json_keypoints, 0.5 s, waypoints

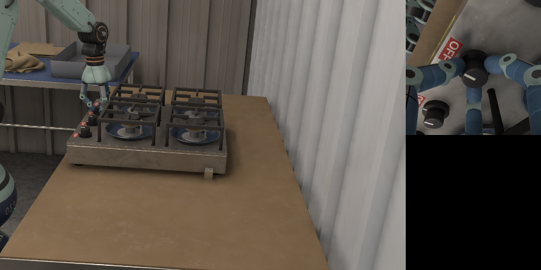R 246 283 103, 7 -3 -100, 99 9 7, 24, tips 0 -18 146, 18 11 146, -17 11 148. Base. Camera 587 -1282 659, 1 93 -37, 100 2 7
{"arm": {"points": [237.7, 286.7, 222.5, 224.3, 281.5, 101.4, 267.6, 285.4, 104.3], "thumb": [0.0, -18.3, 145.8], "index": [18.4, 11.0, 146.5], "middle": [-16.7, 10.6, 147.6]}, "base": [0.0, 0.0, 0.000]}

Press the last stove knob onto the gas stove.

{"arm": {"points": [238.4, 286.4, 221.2, 231.8, 282.3, 100.5, 260.9, 284.9, 102.4], "thumb": [0.0, -3.1, 138.7], "index": [-1.7, -1.6, 134.4], "middle": [6.2, -3.2, 133.6]}, "base": [0.8, 0.0, 0.000]}
